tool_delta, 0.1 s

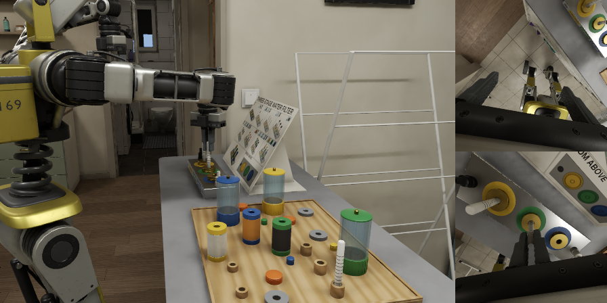R -65 295 1194, 0 100 0, 89 0 -45, 11. L -380 53 1236, 0 100 0, 71 0 -70, 110. Base. Camera 414, 0 25 97, 100 0 0

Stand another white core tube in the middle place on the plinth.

R500500500500500500513 L500500500
